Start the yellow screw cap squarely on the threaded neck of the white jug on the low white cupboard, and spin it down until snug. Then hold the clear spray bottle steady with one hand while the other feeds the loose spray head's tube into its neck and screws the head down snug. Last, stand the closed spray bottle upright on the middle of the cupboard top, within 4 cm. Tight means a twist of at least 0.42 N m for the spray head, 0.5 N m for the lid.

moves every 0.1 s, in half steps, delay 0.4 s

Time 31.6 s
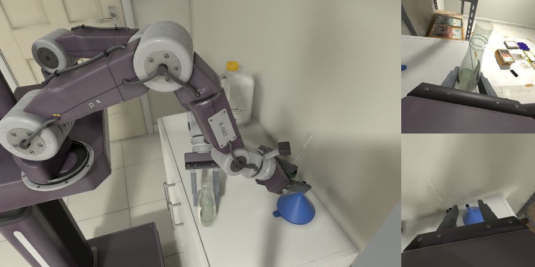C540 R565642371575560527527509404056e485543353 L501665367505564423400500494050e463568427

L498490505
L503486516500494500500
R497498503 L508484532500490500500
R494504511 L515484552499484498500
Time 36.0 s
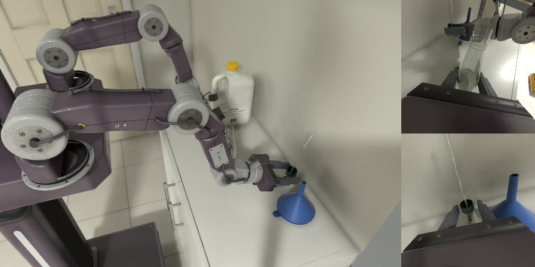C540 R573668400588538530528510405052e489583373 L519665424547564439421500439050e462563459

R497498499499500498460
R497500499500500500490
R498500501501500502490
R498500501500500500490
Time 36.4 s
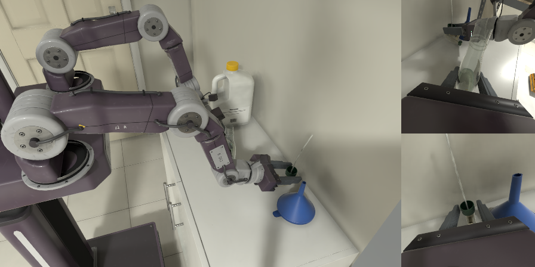C540 R574668401588537530528510405049e489585373 L519665424547564439421500439050e462563459

hold
hold
hold
hold
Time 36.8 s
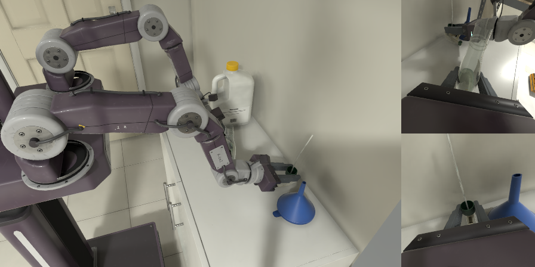C540 R574668400588536530528510405034e489585373 L519665424547564439421500439050e462563459

hold
hold
R495490498501500502500
R492476497500500504500
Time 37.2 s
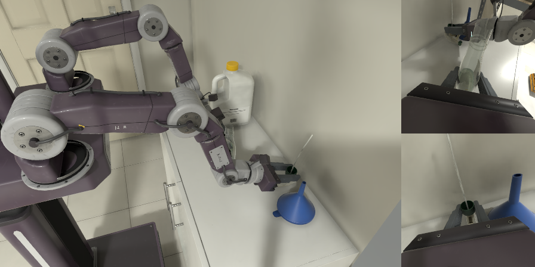C540 R574668401588536530528510405034e489585373 L519665424547564439421500439050e462563459

R487452495498500505500
R481436493497500508500
R477420493497502512500
R474412492497506517500
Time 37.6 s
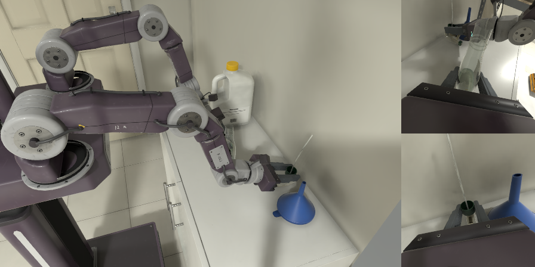C540 R574668400588537530528510405034e489584373 L519665424547564439421500439050e462563459

R471410494497512521500
R470412496501518526500
R467418500508524532500
R463424506516526535500
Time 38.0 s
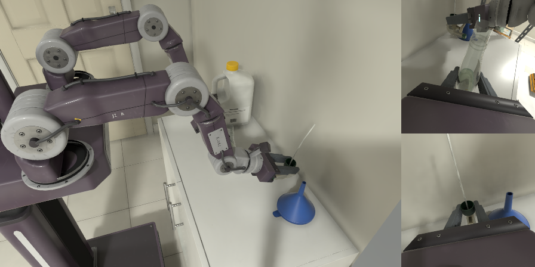C540 R570656399586543529527510404034e489567373 L519665424547564439421500439050e462563459

R460428514524526538500
R458428519530526537500
R459432521537526538500
R460434523540524539500
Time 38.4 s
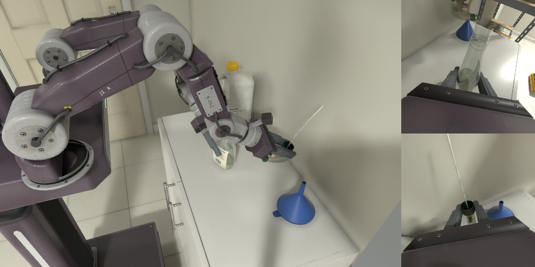C540 R564638398579558520513515402034e481543374 L519665424548564439421500439050e462563459

R460438518540524539500
R460444514539526542500
R460448514538524544500
R457452517540522545500
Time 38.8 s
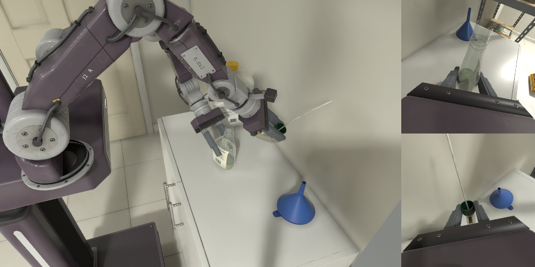C540 R555624402566573519488536407034e470527372 L519665424548564439421500439050e462563459

R455454522547518547500
R456454524552514547500
R456454529557510549500
R457456531562508549500
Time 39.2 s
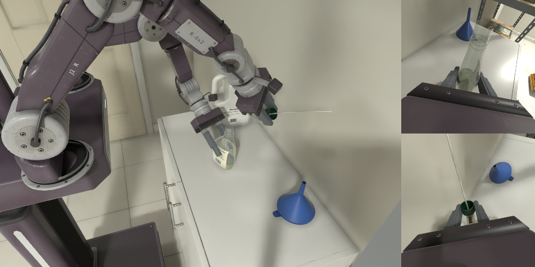C540 R547612405547583531459551425034e464521367 L519665424548564439421500439050e462563459

R457456531566506549500
R457454531571504549500
R459454530576502551500
R460454527579502552500
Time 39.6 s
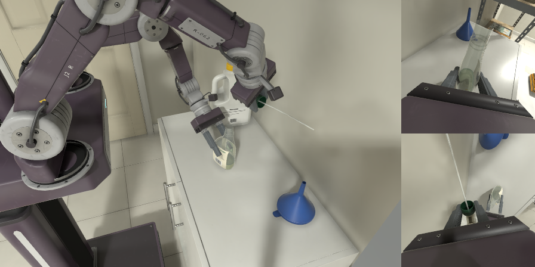C540 R538603410524579556433555450034e466520361 L519665424548564439421500439050e462563459

R464454523580502551500
R468456517581504549500
R474466510577506544500
R480476505570506538500
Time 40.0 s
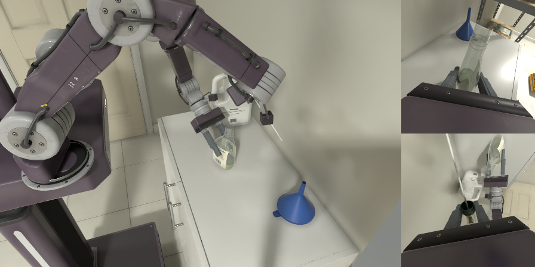C540 R530596416505554584415547475034e473527354 L519665424547564439421500439050e462563459

R487490499555506530500
R491500495538506520500
R494506496520504511500
R496506500
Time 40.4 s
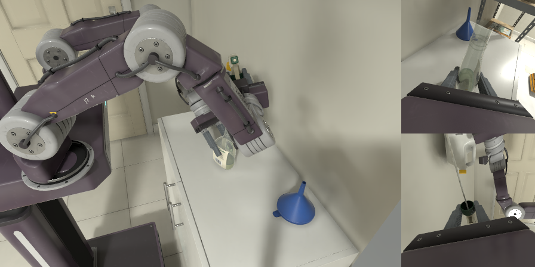C540 R523586420498494600402517499034e484541352 L519665424547564439421500439050e462563459

hold
R498500501500500500500
hold
hold
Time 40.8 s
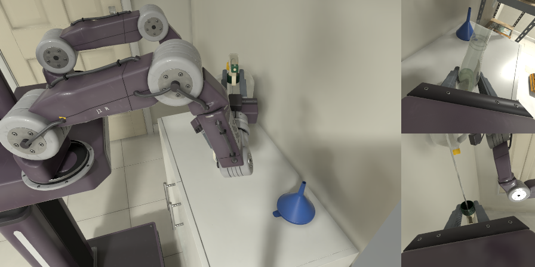C540 R521586420505466594400501505034e489552355 L519665424547564439421500439050e462563459

hold
R497500499
R497504499
R496510502
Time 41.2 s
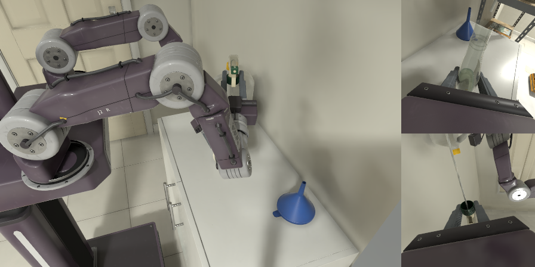C540 R521586420505465594400500506034e489553355 L519665424547564439421500439050e462563459

R496514502
R496520502
R496526502
R497532503
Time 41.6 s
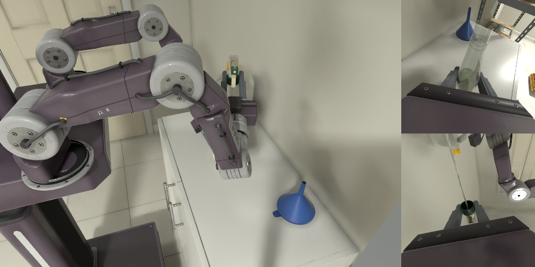C540 R521587420505465594400500506034e489554355 L519665424547564439421500439050e462563459

R499538507
R500546509
R500552509
R498558510
